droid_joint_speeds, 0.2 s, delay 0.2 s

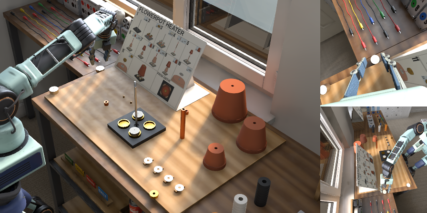R joints -7 80 46 45 -32 50 -43, 684 377 70, 11 40 -91, 96 -27 0, 53. Torso joints 357. Base. Camera -378 -1082 1217, 55 56 -62, 71 -70 0

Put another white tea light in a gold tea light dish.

[-0.03, 0.12, -0.02, -0.07, 0.00, -0.06, -0.05, 0.62, 0.000, 0.000, 0.000, 0.00]
